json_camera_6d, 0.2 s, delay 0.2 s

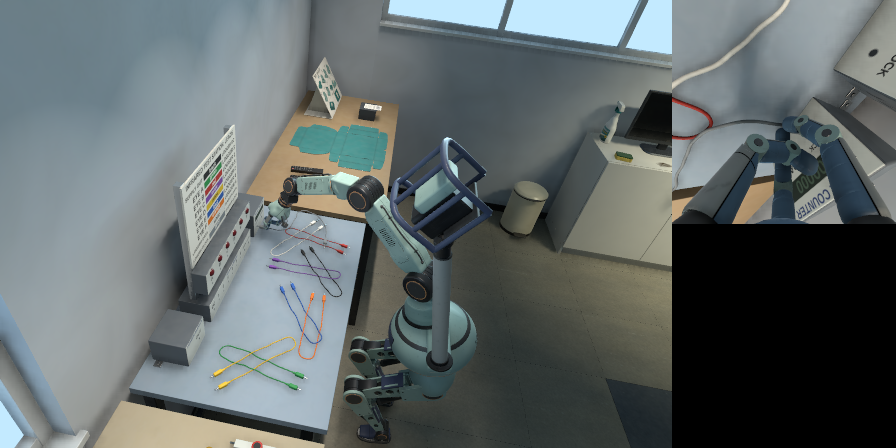R -289 9 1893, -51 63 58, -84 -50 -20, 12, tips 0 26 107, 8 2 147, -7 2 146. Base. Camera 1236, 10 -79 -61
{"arm": {"position": [-0.289, 0.009, 1.893], "rotation": [-0.165, 0.592, -0.789, -0.843, -0.500, -0.199], "gripper": 0.012, "thumb": [0.000, 0.026, 0.107], "index": [0.008, 0.002, 0.147], "middle": [-0.007, 0.002, 0.146]}, "base": [0.000, 0.000, 0.000]}

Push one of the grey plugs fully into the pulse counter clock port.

{"arm": {"position": [-0.307, 0.005, 1.893], "rotation": [-0.173, 0.591, -0.788, -0.843, -0.503, -0.192], "gripper": 0.016, "thumb": [0.000, 0.026, 0.105], "index": [0.004, 0.012, 0.147], "middle": [-0.005, 0.011, 0.148]}, "base": [0.000, 0.000, 0.000]}
